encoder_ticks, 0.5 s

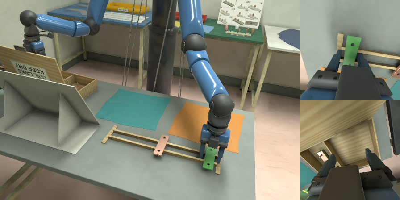R joints 12 16 94 0 -111 -12, 517 -312 145, 0 0 -100, 0 -100 0, 94. L joints 48 31 49 0 -80 -30, 433 603 22, 0 0 -100, 31 -95 0, 54. Torso joints 766. Base. Camera 1152 816 672, -71 -49 -51, -59 80 5
2189,2233,3121,2048,790,1907,94,2590,2398,2608,2048,1140,1710,54,766,0,0,2048

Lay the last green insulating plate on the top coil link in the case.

2190,2233,3121,2048,790,1906,94,2591,2395,2614,2048,1137,1710,27,766,0,0,2048
